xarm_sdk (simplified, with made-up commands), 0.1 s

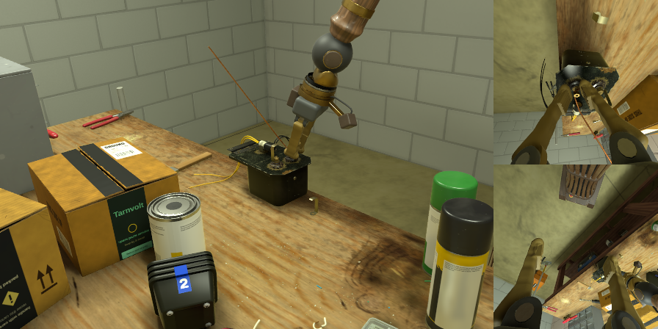R 363 20 379, 0 0 -100, 0 100 0, 100. L 564 301 106, 35 -4 -94, 12 99 0, 15. Camera 322 1119 468, 36 -83 -42, -93 -37 -6
right.set_servo_cartesian([363.1, 20.3, 378.9, -179.8, -0.1, -180.0])
right.set_gripper_position(850)
left.set_servo_cartesian([563.5, 300.5, 105.6, -180.0, 20.8, 173.1])
left.set_gripper_position(127)

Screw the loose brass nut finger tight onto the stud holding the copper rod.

right.set_servo_cartesian([362.8, 21.1, 378.7, -179.9, 0.0, -180.0])
left.set_servo_cartesian([563.7, 303.2, 106.0, -180.1, 20.8, 163.6])
left.set_gripper_position(80)
